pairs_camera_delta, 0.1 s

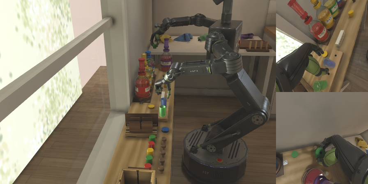R 144 -406 2205, -8 94 34, -63 -31 71, 36, tips 15 20 124, 24 70 125, 7 71 125, -10 41 57, -22 41 52. L 157 15 1576, 4 90 44, 66 31 -68, 56, tips 15 -11 125, 23 -82 125, 6 -82 125, -10 -40 66, -21 -39 60. Base. Camera 825, -4 -90 -44

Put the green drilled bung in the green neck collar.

R: position x=-16 y=-2 z=-53 rotation rx=+0.8 ry=-2.1 rz=-0.3 grip=-15 thumb thumb_x=+1 thumb_y=+18 thumb_z=-4 index index_x=-1 index_y=-8 index_z=-2 middle middle_x=+0 middle_y=-10 middle_z=-3 ring ring_x=+0 ring_y=+0 ring_z=+0 little little_x=+0 little_y=+1 little_z=-1 | L: position x=+0 y=+0 z=+0 rotation rx=+0.1 ry=+0.0 rz=+0.1 grip=+1 thumb thumb_x=+0 thumb_y=+0 thumb_z=-1 index index_x=+1 index_y=-1 index_z=+0 middle middle_x=+0 middle_y=+0 middle_z=+0 ring ring_x=+0 ring_y=+0 ring_z=+0 little little_x=+0 little_y=+0 little_z=+0 | base forward=+0 left=+0 turn_left=+0.0
